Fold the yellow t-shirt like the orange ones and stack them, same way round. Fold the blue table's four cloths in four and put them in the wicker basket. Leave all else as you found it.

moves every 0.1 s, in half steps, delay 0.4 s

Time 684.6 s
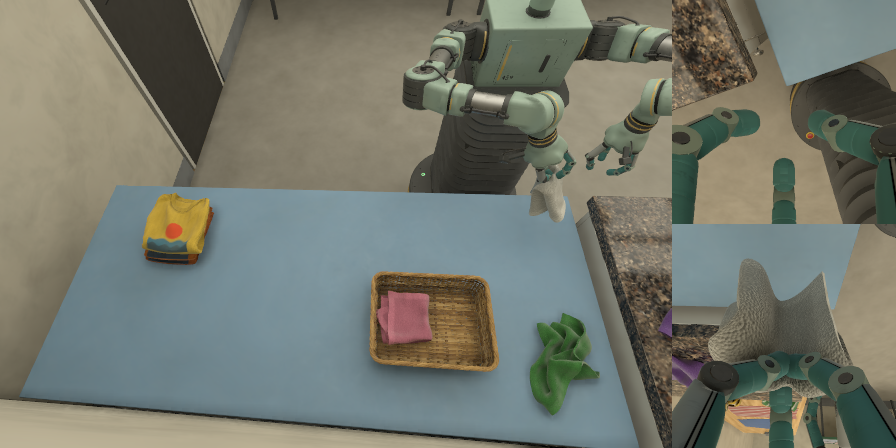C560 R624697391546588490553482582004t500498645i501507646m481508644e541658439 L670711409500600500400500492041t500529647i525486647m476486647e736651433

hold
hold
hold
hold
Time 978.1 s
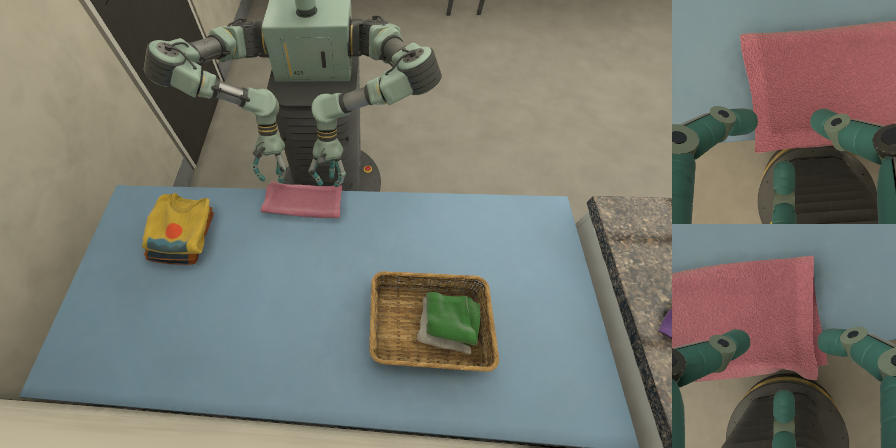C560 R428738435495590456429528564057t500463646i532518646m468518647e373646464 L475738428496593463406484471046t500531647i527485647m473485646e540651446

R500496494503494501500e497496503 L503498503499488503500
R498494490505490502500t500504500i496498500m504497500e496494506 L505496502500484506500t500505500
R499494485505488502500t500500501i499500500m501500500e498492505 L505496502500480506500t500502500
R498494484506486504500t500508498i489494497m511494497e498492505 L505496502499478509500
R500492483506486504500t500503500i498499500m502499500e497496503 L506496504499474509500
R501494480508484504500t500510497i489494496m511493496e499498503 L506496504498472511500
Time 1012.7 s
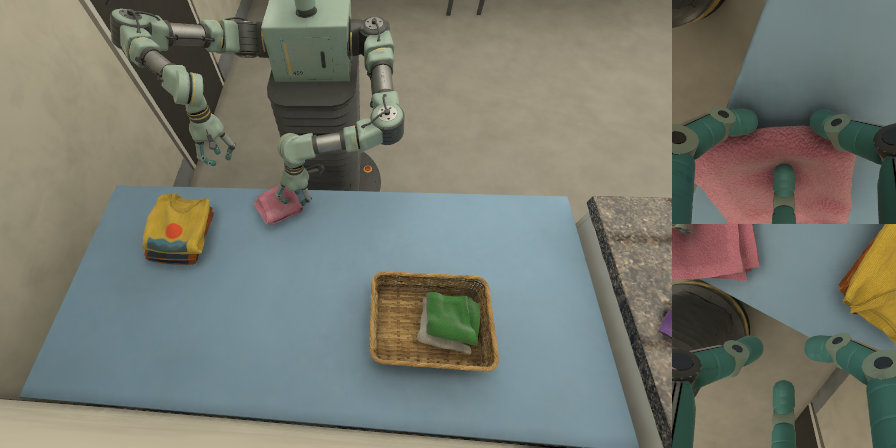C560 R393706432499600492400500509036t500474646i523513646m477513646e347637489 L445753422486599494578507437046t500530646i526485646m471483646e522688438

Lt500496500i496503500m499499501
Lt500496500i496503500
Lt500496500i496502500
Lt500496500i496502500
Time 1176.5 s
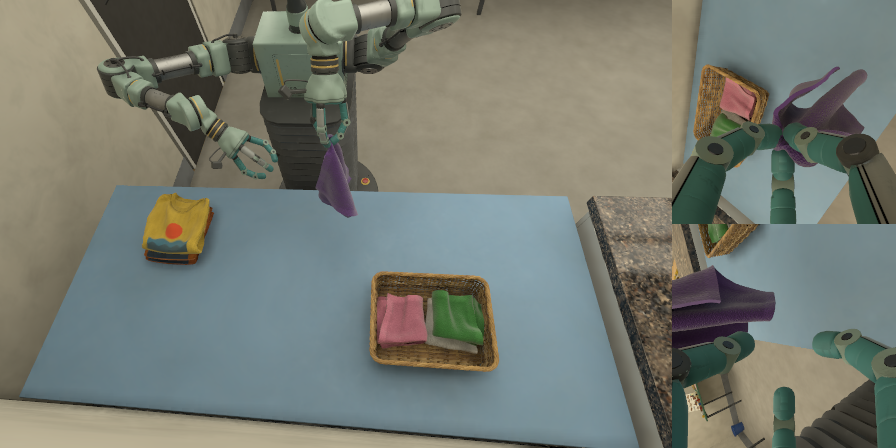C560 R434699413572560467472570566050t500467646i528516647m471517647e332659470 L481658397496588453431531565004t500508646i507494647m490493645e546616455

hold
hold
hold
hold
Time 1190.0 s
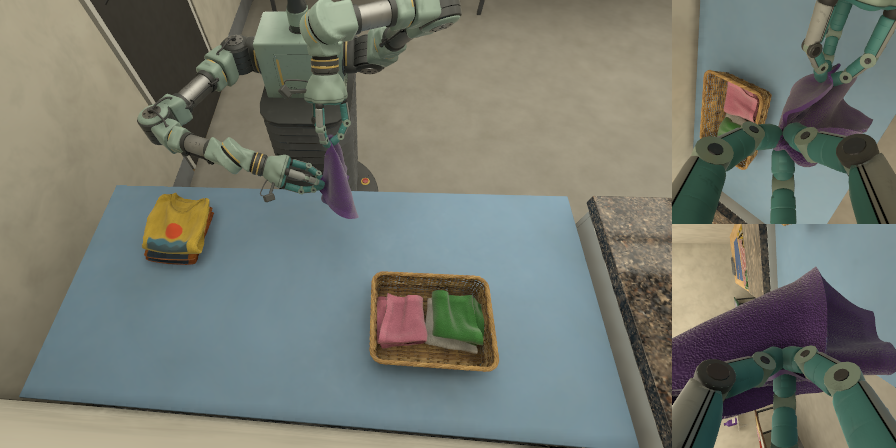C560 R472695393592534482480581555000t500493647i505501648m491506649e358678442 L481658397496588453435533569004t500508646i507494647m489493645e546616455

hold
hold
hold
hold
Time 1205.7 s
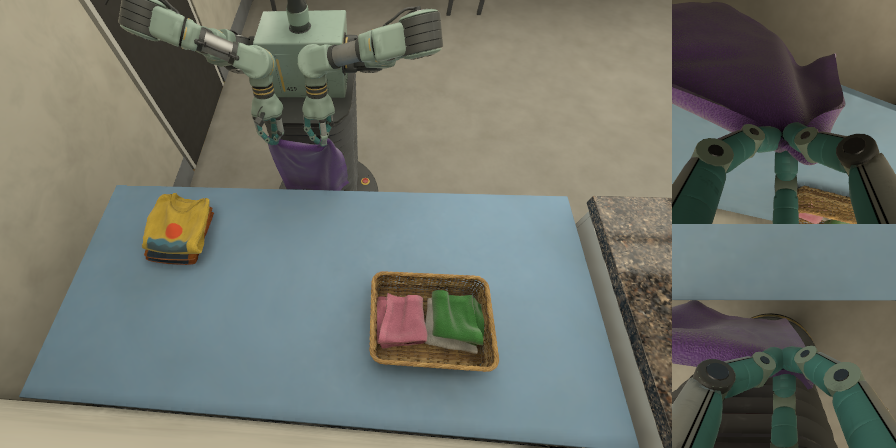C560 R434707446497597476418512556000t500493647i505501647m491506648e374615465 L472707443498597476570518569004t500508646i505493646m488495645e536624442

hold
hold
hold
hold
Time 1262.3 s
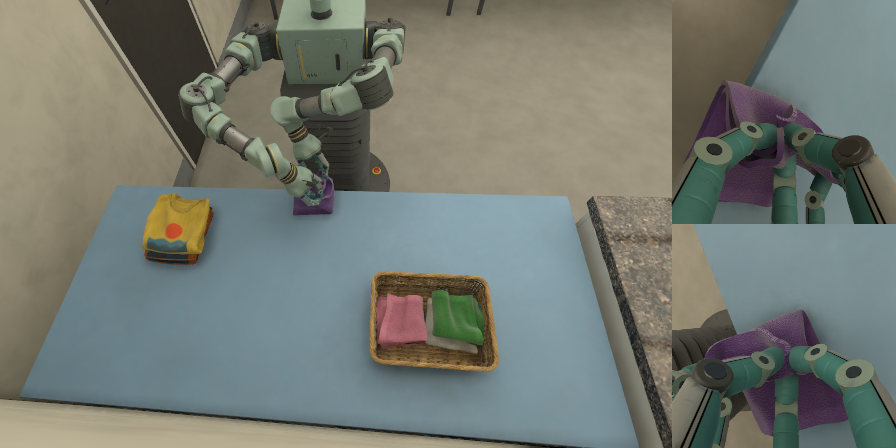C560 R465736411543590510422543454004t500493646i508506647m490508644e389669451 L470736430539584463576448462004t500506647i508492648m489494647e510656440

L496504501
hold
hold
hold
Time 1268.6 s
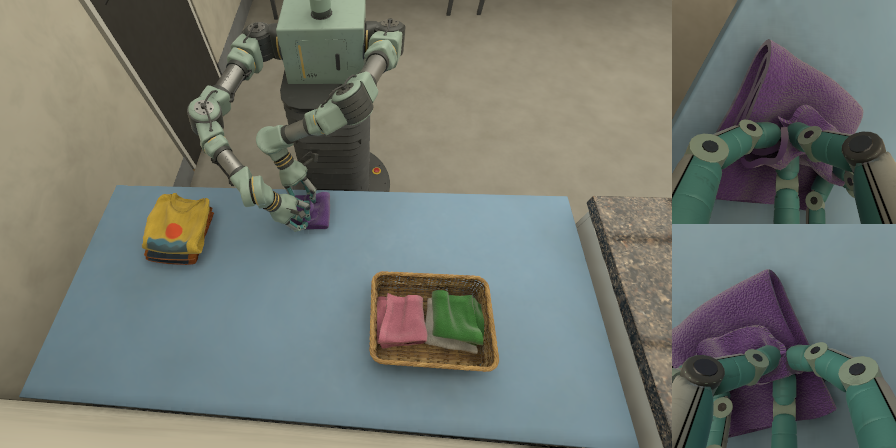C560 R453749397547588510424546454009t500487645i510505645m489507643e389682450 L458750417541583463575446462009t500512645i510494645m487495645e497669441

R489496498 L488496509t500498500i503498501
R485496499m501500500 L486496507i501499501
R483496500 L482496509t500492497i493504498m509506496
R479494501 L480494510t500483493i480511492m520512490
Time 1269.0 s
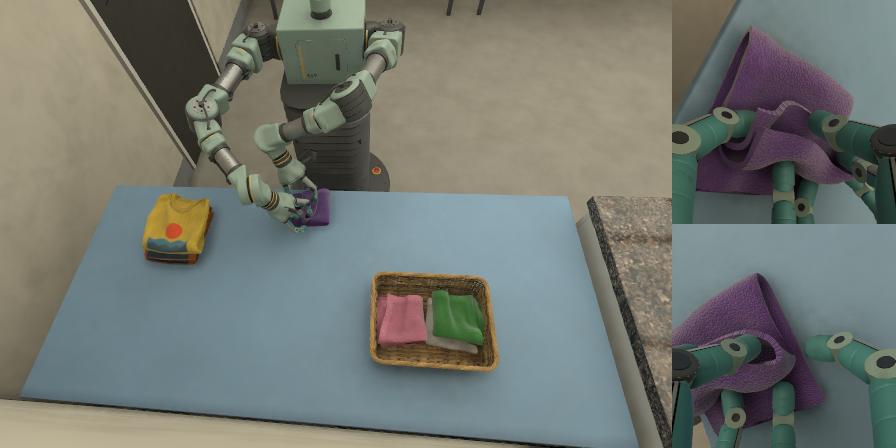C560 R452748397547588510424546454039t500472647i524513646m476514647e388681450 L457748417541583463575446462041t500528646i526486646m476486647e496668442

R477494500 L478494510t500478490i472515486m526515484
R477494500 L478494508t500486494i481510491m517510491
R477492500 L478494508t500496500i495502499m505502499
R479486501 L479486508t500500502i501499502m501500502
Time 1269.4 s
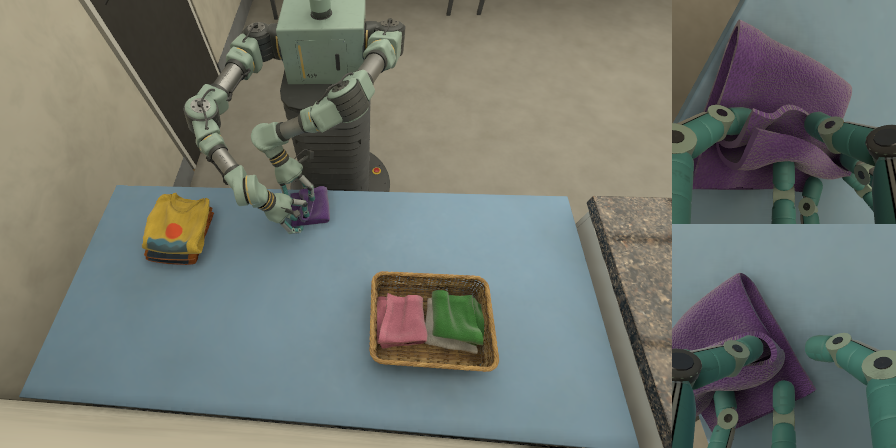C560 R450747396547588509424546454037t500474647i523513647m477513647e387681451 L454747418541583463575446462038t500525646i527485646m479488646e494668443

R480476503 L481478507t500502502i503498503m499499503
R482470504 L482468504t500502502m498499503
R482466504t500501500 L484466502i503498503m497498503
R484466504 L484464502t500502502i503498502
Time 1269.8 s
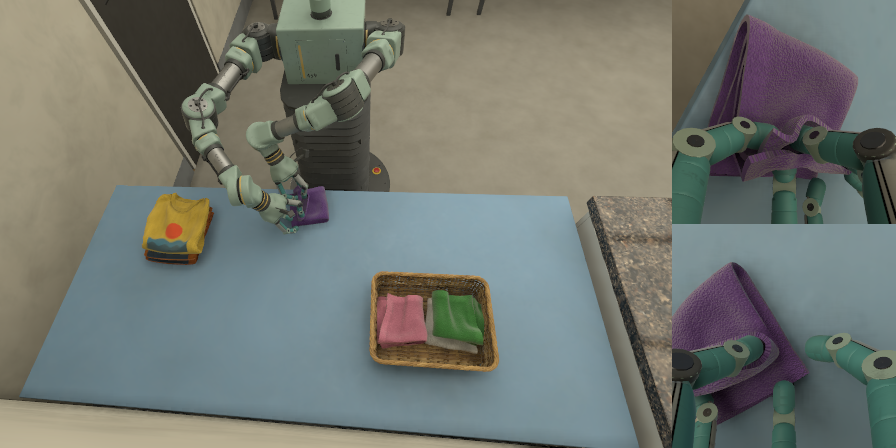C560 R446747396547588510424546454037t500474647i523513647m477513647e385680452 L451747419541583463575446462006t500511641i511494640m492496640e491668444

R484466504 L484468504m498499502
R489474504 L489476504m498499501
Li502499501
Lm499499501
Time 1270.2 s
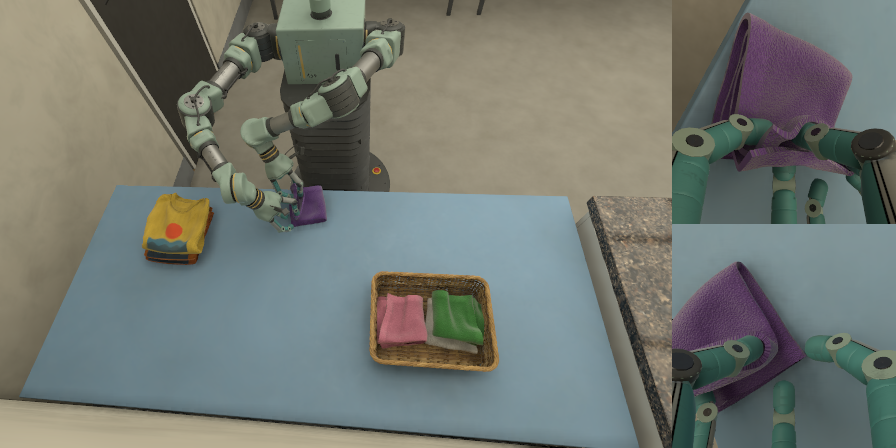C560 R442743396547588509424546454037t500474647i523513647m477513647e383678453 L447743420541583463575446462012t500514644i515492644m490494644e488666446

hold
Lm499499501
Li501499500
hold
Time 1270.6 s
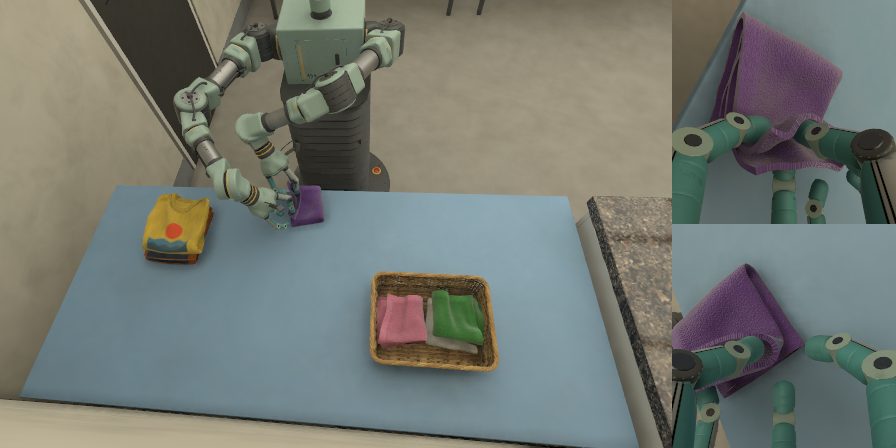C560 R440739396547588509424546454036t500475647i523513647m477513647e382676453 L445740420541583463575446462017t500515646i517490645m487493645e486664447

hold
hold
Lt500501501
R503500503499500503500 Lt500494497i491505496m508505495
R502504506498498505500 L503498501t500483491i478512488m521513486
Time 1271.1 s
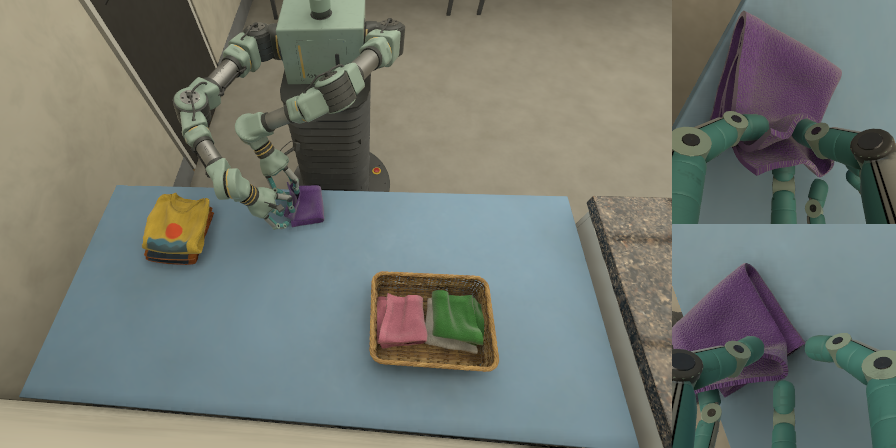C560 R440739396547588510424546454036t500475647i523513647m477513647e381676453 L445739420541583463575446462020t500515646i519489646m486492646e486664447

R503510507495494508500 L503500501t500474483i468518476m531518473
R504516511493492511500 L503502501t500475483i471516476m530518473
R504520511492490512500
R505522513492490514500 L503502501
R502520512492490514500 L501502502m530518473
R504516511493492511500 L501502502
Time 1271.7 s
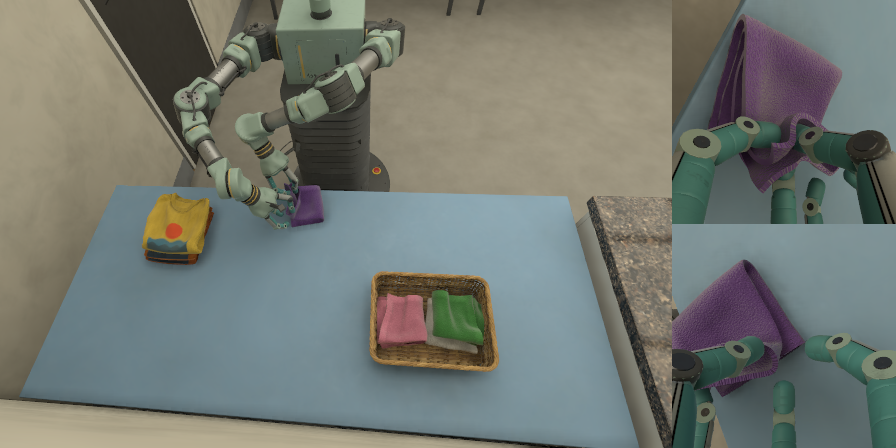C560 R440740397544589509423543452036t500475647i523513647m477513647e382675453 L445740420541583463575446462005t500509643i510495642m491494643e486664447

R502512510495494508500
L503500503
hold
hold
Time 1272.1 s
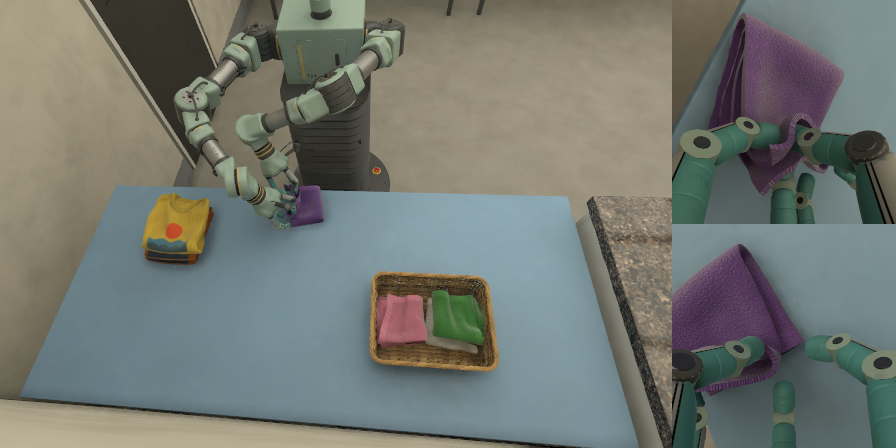C560 R440744398537592507423535446036t500475647i523513647m477513647e382675453 L445740420541583463575446462004t500509643i510495642m491494643e486665447

hold
Rt500504500i496497500m504497500
Rt500505500i495497500m505497500
Rt500505500i495497500m505497500
Rt500505500i495497500m505497500
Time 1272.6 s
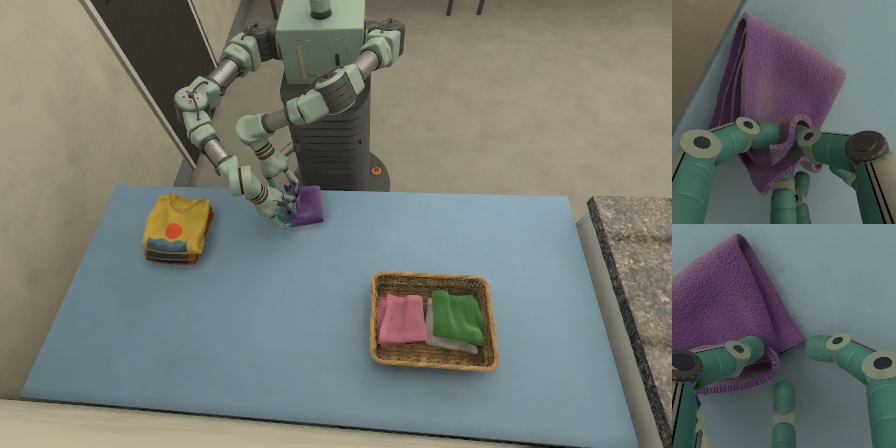C560 R440746399535594507423532444036t500475647i523513647m477513647e382675453 L445741420541583463575446462004t500509643i510495642m491494643e486665447

Rt500505500i495497500m505497500
Rt500505500i495497500m505497500
Rt500505500i495497499m506497499
Rt500505500i495497499m506497499
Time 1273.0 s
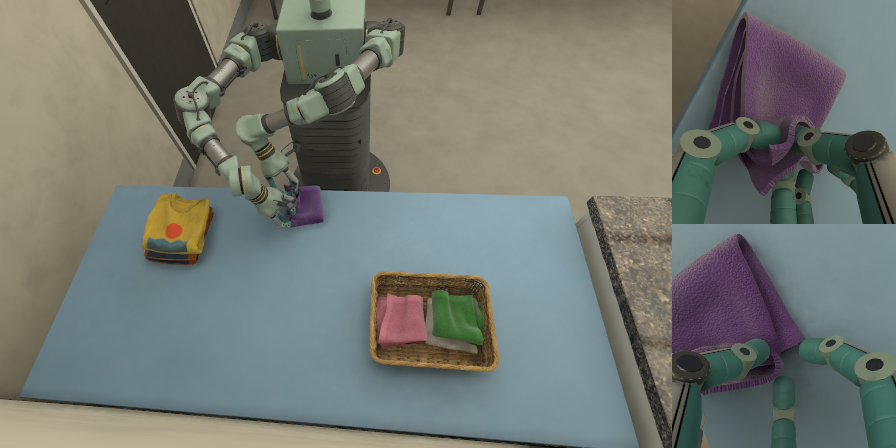C560 R440746399535594507423532444026t500480647i518511647m482510647e382675453 L445741420541583463575446462004t500509643i510495642m491494643e486665447

Rt500505500i495497500m505497500
Rt500505500m504497500
Rt500505500i496498500m505497500
Rt500506500i495497500m505497500
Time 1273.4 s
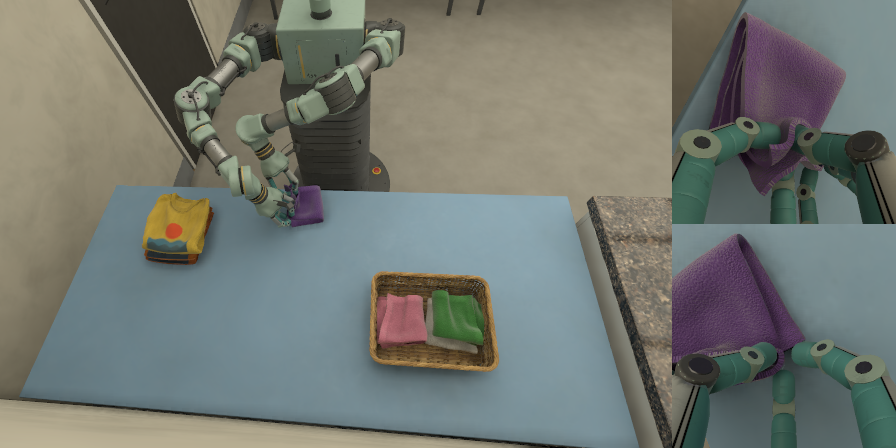C560 R440746399535593507423532444013t500486647i513507647m487507647e382675453 L445741420541583463575446462004t500509643i510495642m491494643e486665447

Rt500506499i495497499m506496499
Rt500508499i495497500m507495499
Rt500503498i494496499m503497498
Ri494496499
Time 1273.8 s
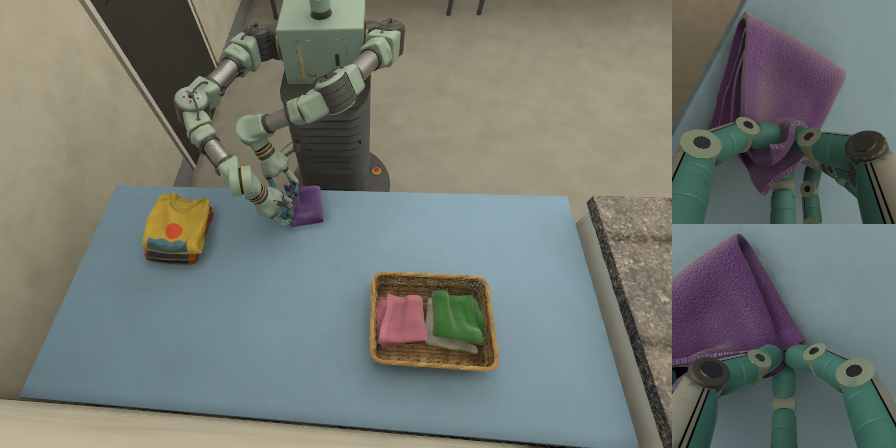C560 R440746399535593507424532444004t500490648i508505647m491505648e382675453 L445741420541583463575446462004t500509643i510495642m491494643e486665447

Rt500518490i483490488m521487486
Rt500529482i471483473m534480472
Rt500537473i463479459m543476457
Rt500535474i465479461
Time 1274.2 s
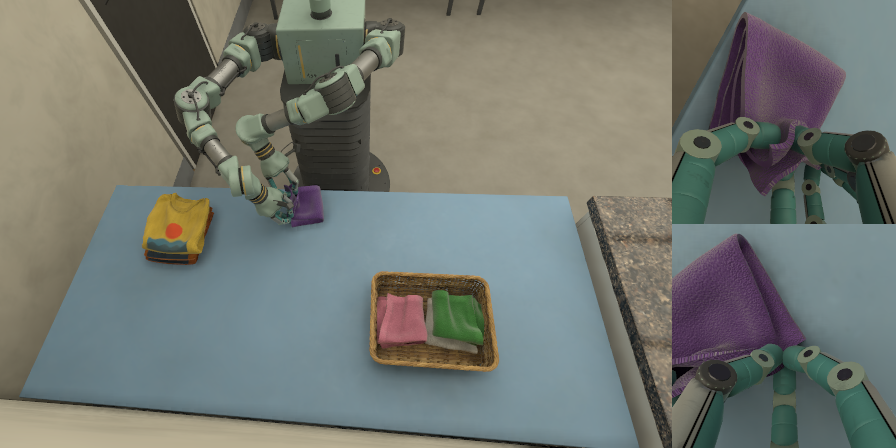C560 R440746399535593507424532444002t500490649i506503648m491505649e382675453 L445741420541583463575446462004t500509643i510495642m491494643e486665447

Rm539476459
hold
hold
hold
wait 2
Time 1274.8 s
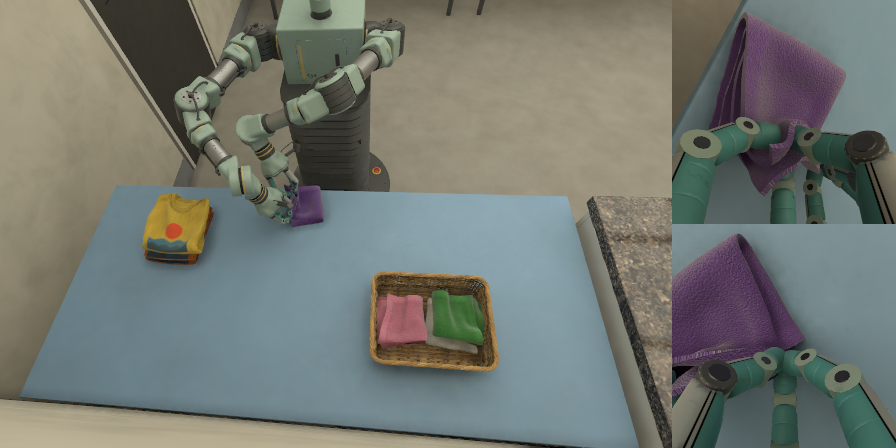C560 R440746399535593507423532444000t500494647i502502646m494504648e382675453 L445741420541583463575446462004t500509643i510495642m491494643e486665447

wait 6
R512488504500498500500 L508492504500496504500
R521480505501496497500 L514486503499492509500
R532468505503494497500 L523480504499486513500
R537464507502494495500i466479462 L527478505498484518500
R537462507502494495500 L527478505500484517500
R533468507502496495500 L525480504499486515500
R524476506 L517486504
hold
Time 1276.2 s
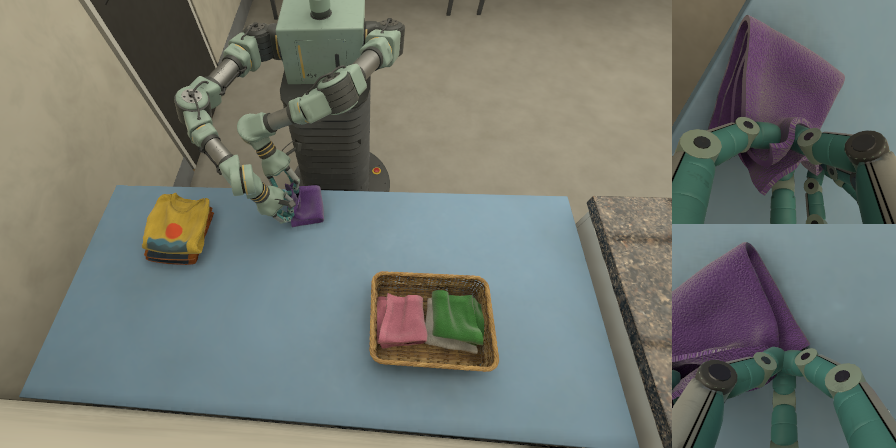C560 R442744399536593508425534443000t500494647i502502646m494504648e383674453 L446740420539585464578449464004t500508643i510495642m491494643e489664446

L503496503501498502500
hold
hold
hold
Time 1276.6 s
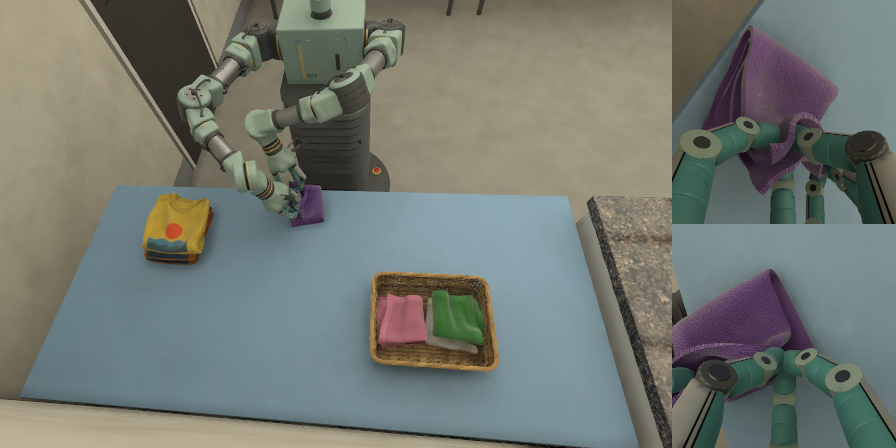C560 R447739400538592510427536442000t500494647i502502646m494504648e386672452 L450737420535588467585456471004t500508643i510495642m491494643e496662443

hold
R508488504 L510492503498500501500
R515480505501500502500 L515486505499500503500
R526468505 L524480506
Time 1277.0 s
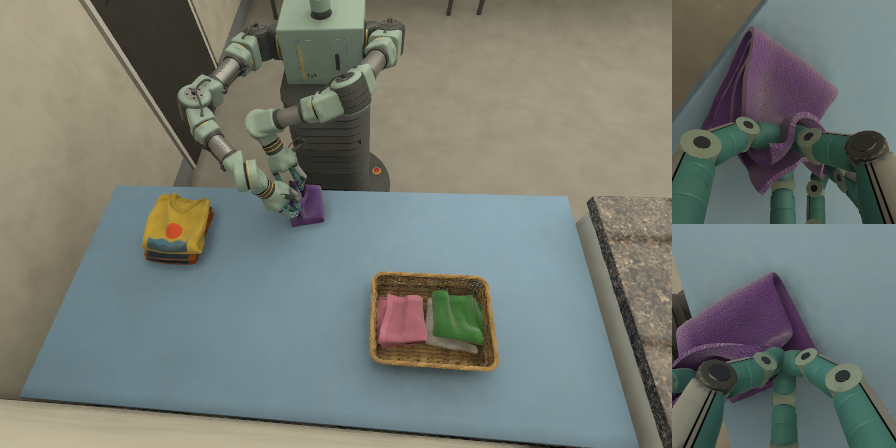C560 R448738400538592510427537442000t500494647i502502646m494504648e386672452 L450737421534588467585456472004t500508643i510495642m491494643e496662443

R533462507500498504500 L528478507500502504500
R540460509 L534478506500502504500
R544462509500500504500 L539478507500502504500
R548468510500500504500 L541480508500500504500
R553472510500500506500 L544484509500500506500
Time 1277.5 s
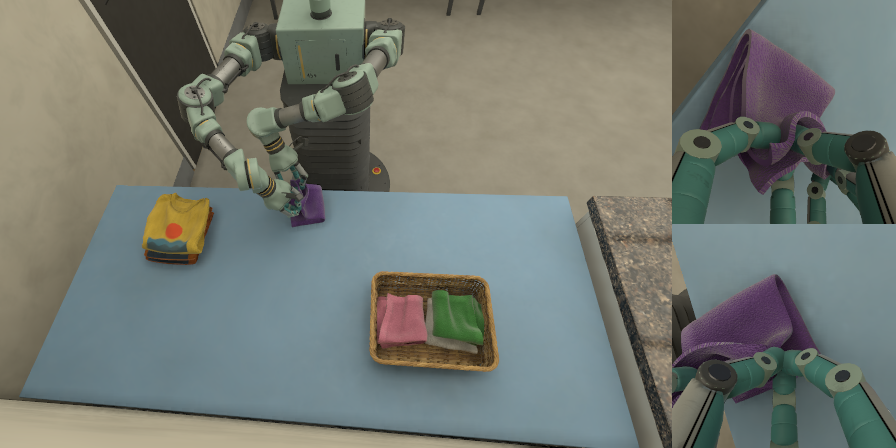C560 R449736400538592510427536442000t500494647i502502646m494504648e387670451 L451736421534588467586457472004t500508643i510495642m491494643e499661442

R553478510 L544488509
R553480510500500506500 L543492507502502506500
R547486510 L539494507501502504500
R540490509501500504500e541490491 L533494507
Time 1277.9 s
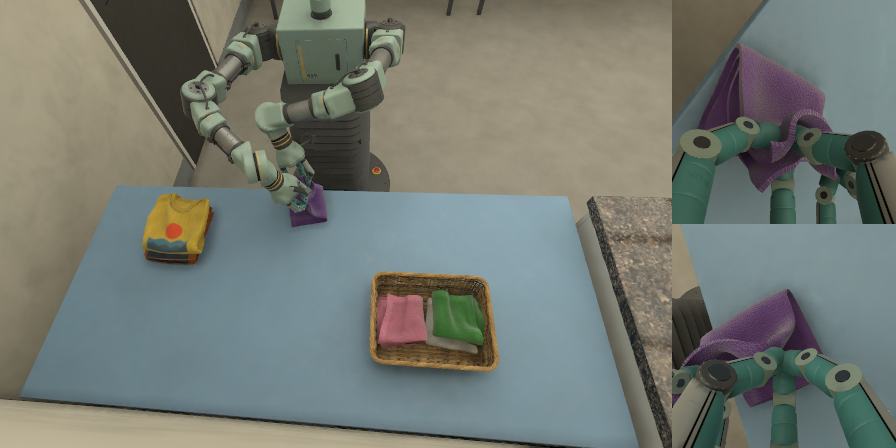C560 R456730401536593510427535442000t500494647i502502646m494504648e392666450 L457732422531589466586459471004t500508643i510495642m491494643e505658441

R526494507 L521496505
R515496505 L512496504
hold
hold
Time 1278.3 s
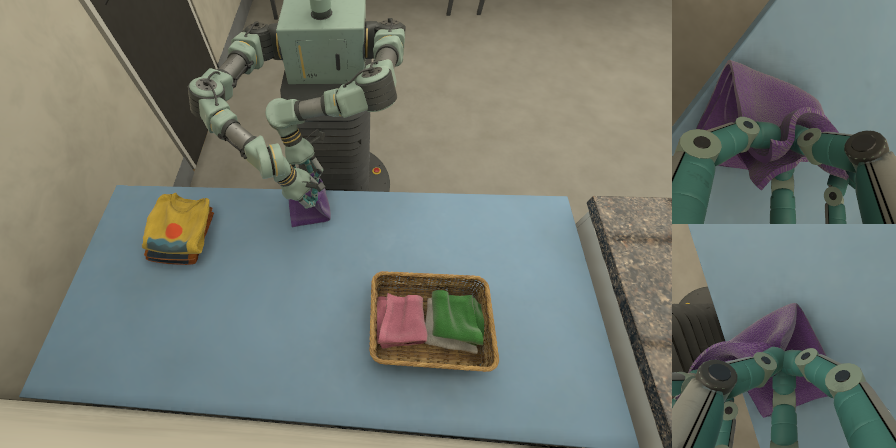C560 R464727402533594511426532442000t500494647i502502646m494504648e398664449 L463731423528590467587462470004t500508643i510495642m491494643e514657439

hold
R494502502 L496502501
R487508500499500498500 L494506500
R478516500 L487514500
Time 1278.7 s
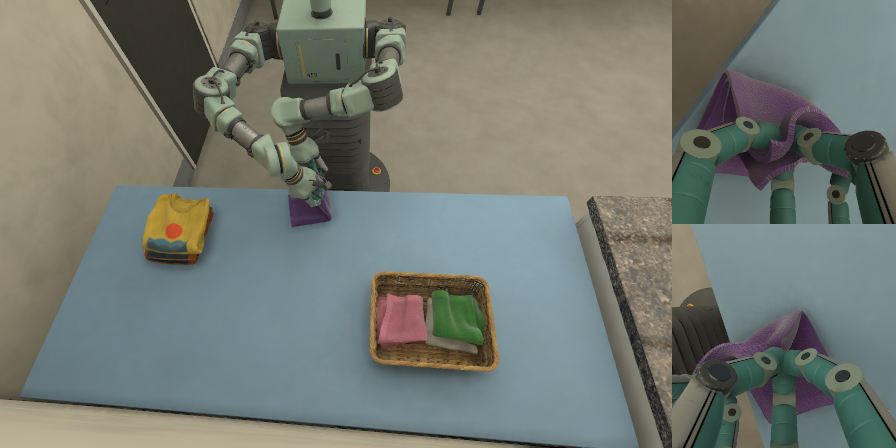C560 R467727403532594511425532442000t500494647i502502646m494504648e401662448 L466731423528590467588462470004t500508643i510495642m491494643e516657439

R471522498499500496500 L483518500499500498500
R467526497499500496500 L478520500
R465530498499500496500 L476522498499498496500
R463532499499500496500 L473524497499498496500
R463536497499500496500 L471528498499498496500
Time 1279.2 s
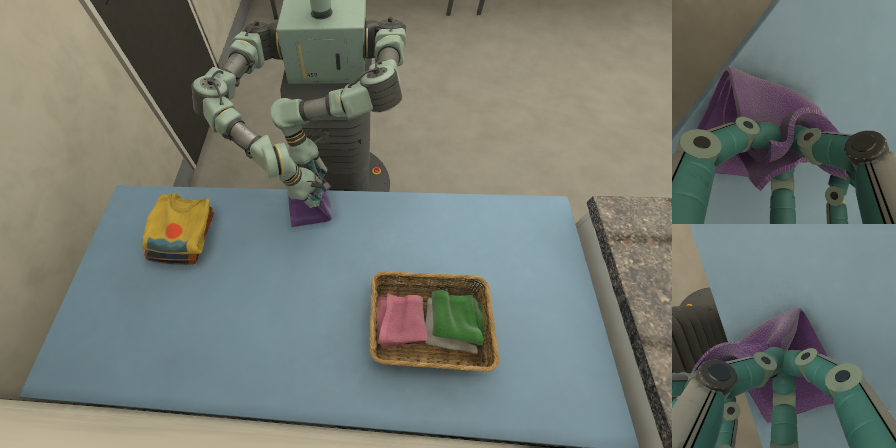C560 R465728402533594511426533442000t500494647i502502646m494504648e400663448 L465732423528590467588462470004t500508643i510495642m491494643e515657439

R463538497498500494500 L471530498500500496500
R463540497 L470530499500500494500
R465540498500502496500 L471526498
R467538497500500496500 L471526498
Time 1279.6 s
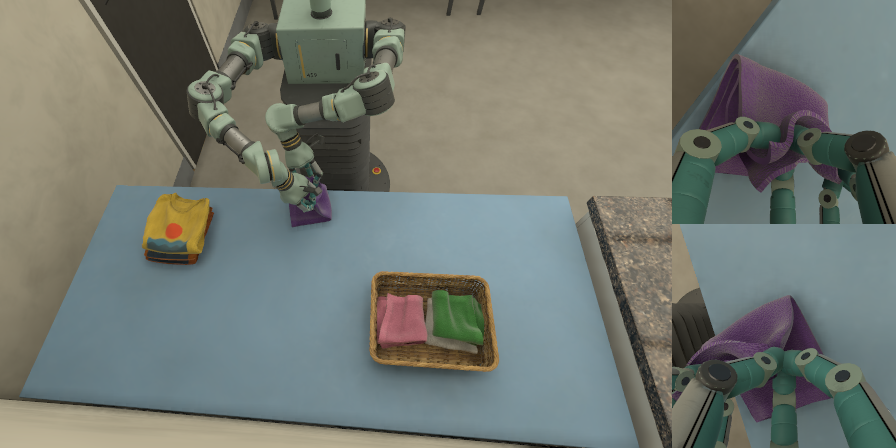C560 R460733402535593511426534442000t500494647i502502646m494504648e395667449 L461736422530589467587460471004t500508643i510495642m491494643e510660439

R471534498 L476524498499500498500
R474532499499500498500 L478520498
R478526500 L483516500
R483522500 L487512499
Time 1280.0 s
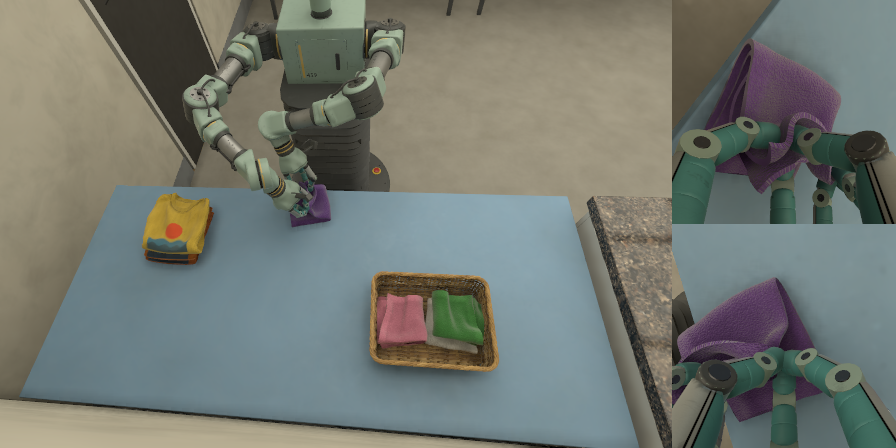C560 R454740401537592510427536441000t500494647i502502646m494504648e390672450 L456741422533588467586458471004t500508643i510495642m491494643e503664440

R489514500 L492508501
hold
R499500503
hold
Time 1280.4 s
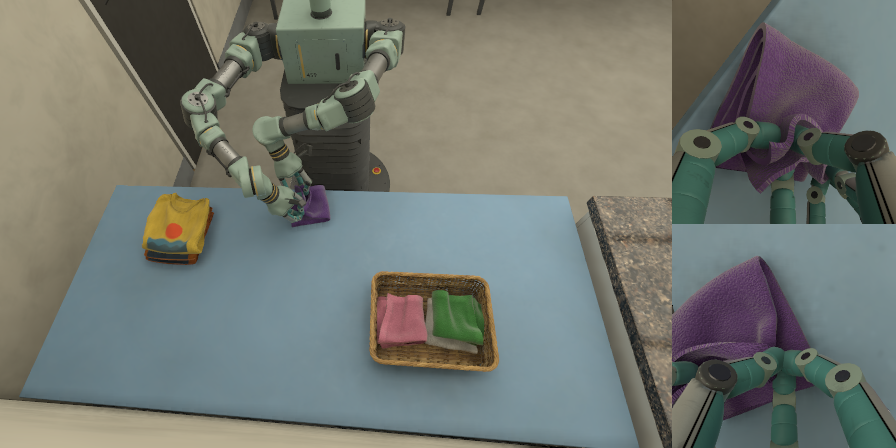C560 R449745400539592510428537442000t500494647i502502646m494504648e387676451 L452745421534588467586457472004t500508643i510495642m491494643e498668441

hold
hold
Rt500529478i469481468m536479464
Rt500511490i487492486m518489483
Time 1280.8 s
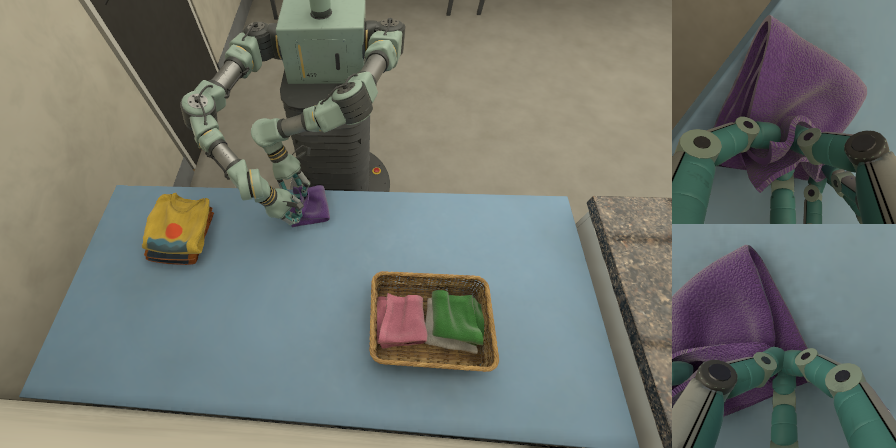C560 R448748400539592510428537442000t500494647i502502646m494504648e386677451 L451746421534588466586457472004t500508643i510495642m491494643e497669441

Rt500488498i511506498m493504496
Rt500483500i520511501m483509499
Rt500479501m481511500
Rt500486501i514508503m486508502
Rt500495500m495503501
hold
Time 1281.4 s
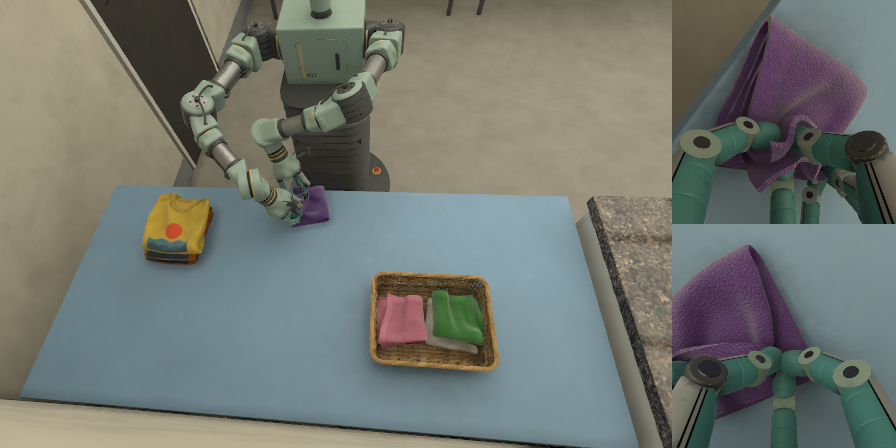C560 R448747400539592510428537442002t500489645i506503643m492505645e386677451 L451746421533588466586457472004t500508643i510495642m491494643e497669441

hold
hold
hold
hold
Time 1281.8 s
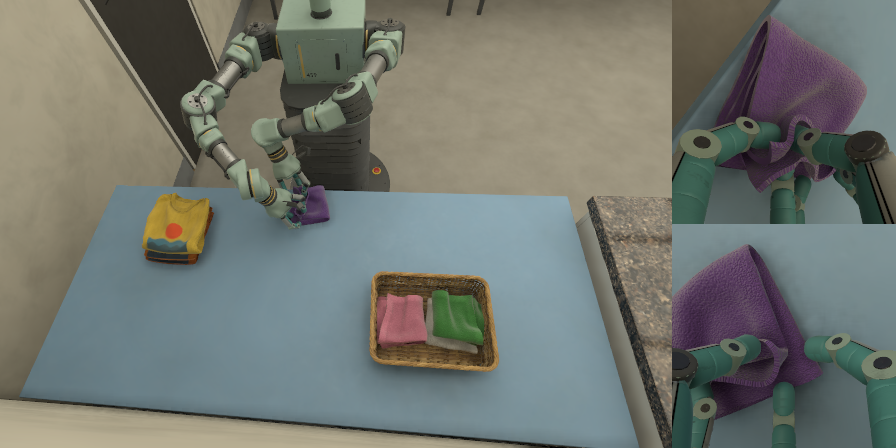C560 R448747400539592510428537442038t500473646i523513647m476514647e386677451 L451746421533588466586457472004t500508643i510495642m491494643e497669441

R501496502
R499494496
R497492493
R496490491
R495490491
R495490491
R495492491
R495492491
R497492493
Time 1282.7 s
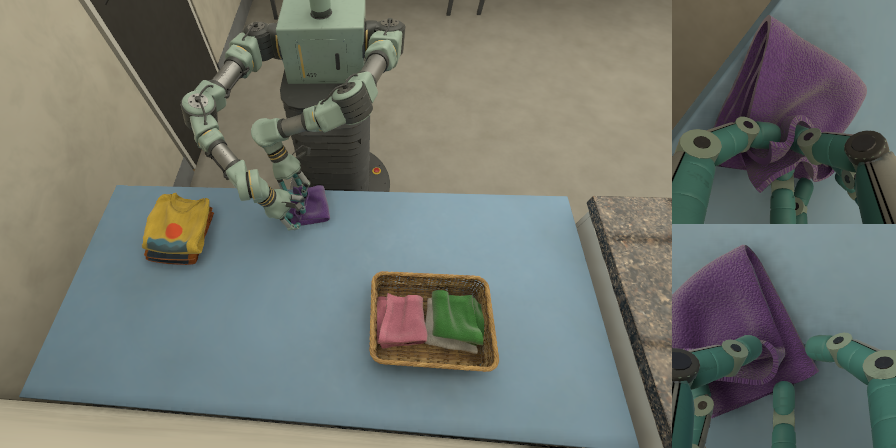C560 R447747399539592510428537442038t500473646i523514647m477513647e387677451 L451746421533588466586457472004t500508643i510495642m491494643e497669441

hold
hold
R501496502
hold
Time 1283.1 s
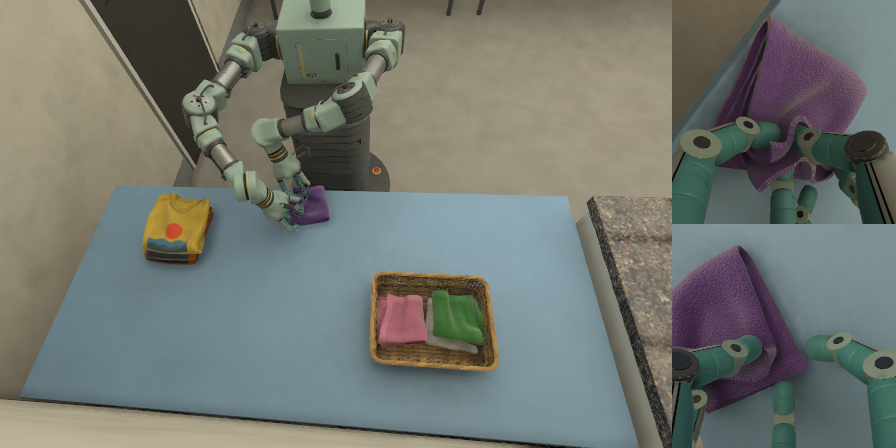C560 R446746397539592510428537442038t500473646i523514647m477513647e388677451 L451746421534588466586457472004t500508643i510495642m491494643e497669441

hold
R498492501
R495488498 Lt500483489i478512483m525515480
R492484495 Lt500501498i495502496m506505495
R492482495 Lt500519504i513492504m486493503
R492482495 Lt500523504i518489505m481490504
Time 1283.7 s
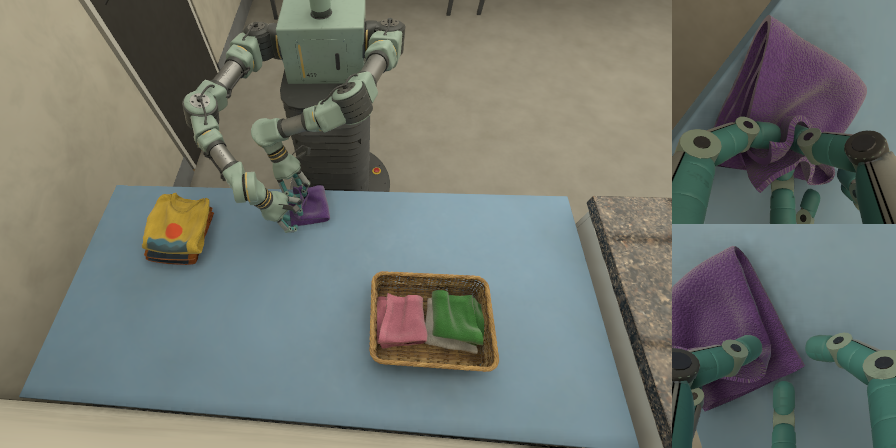C560 R445745396539592510428537442038t500473646i523514647m477513647e388676450 L451746421533588466586457472004t500508643i510495642m491494643e497669441

R493482494 Lt500523504i520486505m479487504
R492482495 L501496502t500510501i511492502m488493502
R492482495 L499494503i503497500m496498500
R492482495 L496494501t500499500i499500500
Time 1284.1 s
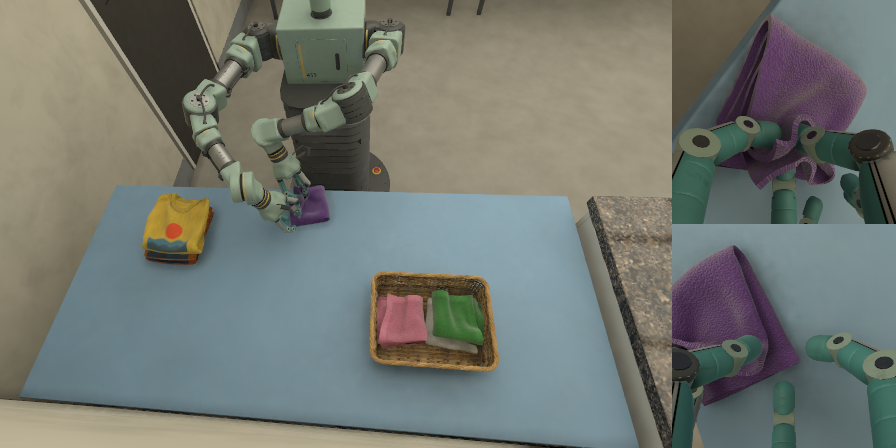C560 R444744395539592510428537442038t500473646i523514647m477513647e388676450 L451746421533588466586457472009t500513643i512495642m489494643e497669441

R492480495 L494492502t500499500i499501500m501501500
R492480495
R492480495 L496492501
R492482495 L497492503
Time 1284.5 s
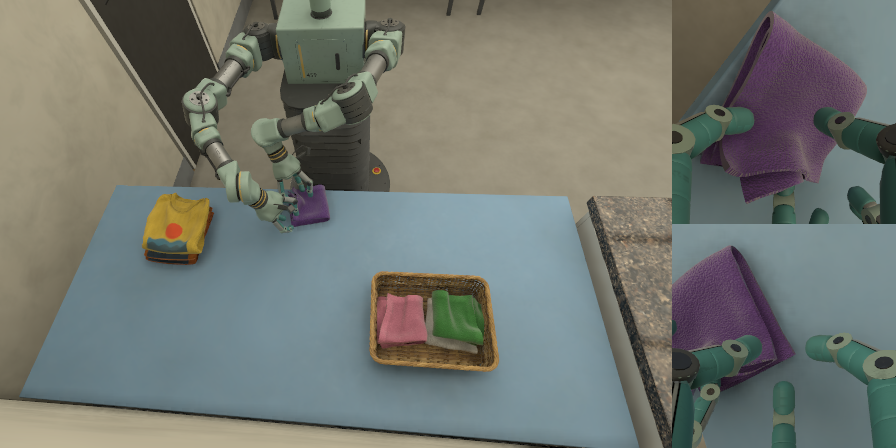C560 R442741394539592510428537442038t500473646i523514647m477513647e389674450 L451746421533588467586457472051t500533647i529483647m471483647e497669441

R493482494 L495492504
R492482495 L495492504
R493482494 L494492502
R492482495 L496492501
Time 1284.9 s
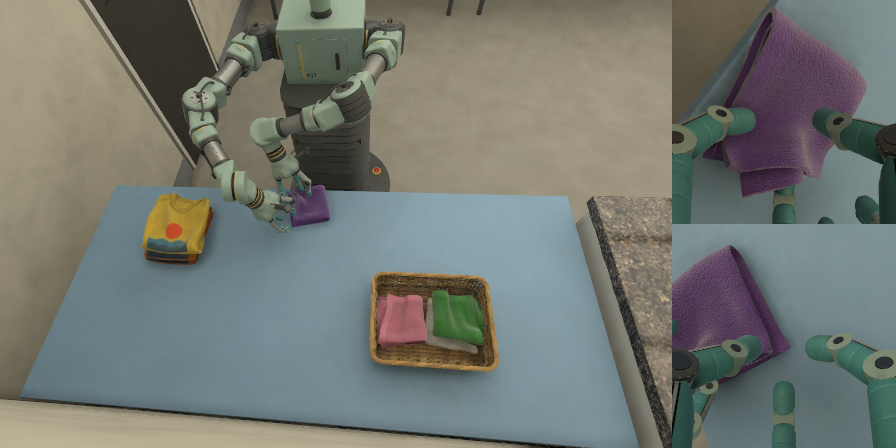C560 R441739393539592510428537442038t500473646i523514647m477513647e389673450 L450745421534588466585457471049t500532647i528484647m472484647e496668442

R493482494 L496492501
R495486498 L499494503
hold
hold
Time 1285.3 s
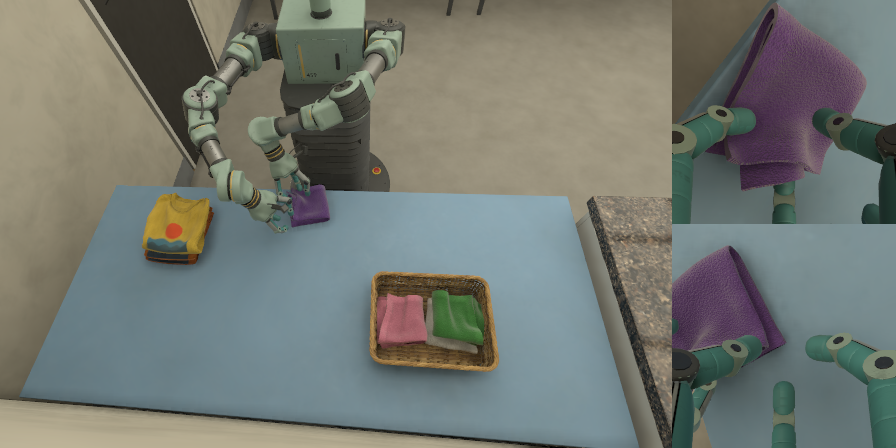C560 R439736391539592510428537442038t500473646i523514647m477513647e390672450 L449745421533588466586457472049t500532647i528484647m472484647e495668442

hold
R489492506501502502500 L496498501
R478486508500506504500 L492498501
R463478514500510506500 L485498499
